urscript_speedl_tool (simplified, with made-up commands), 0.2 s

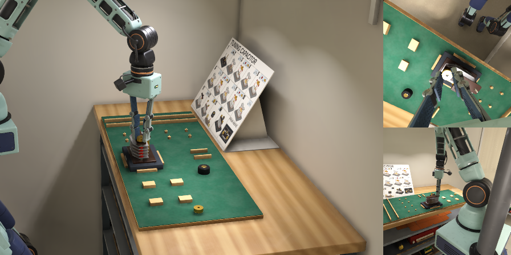R -122 730 1709, -1 100 0, -88 -1 48, 23. Base. Camera 851, 1 38 92, 100 -3 0

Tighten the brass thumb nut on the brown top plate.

speedl(in_tool([0.000, 0.000, 0.000, 0.00, 0.00, 0.18]), a=5)
rq_move(223)
set_base([0.000, 0.000, 0.00])
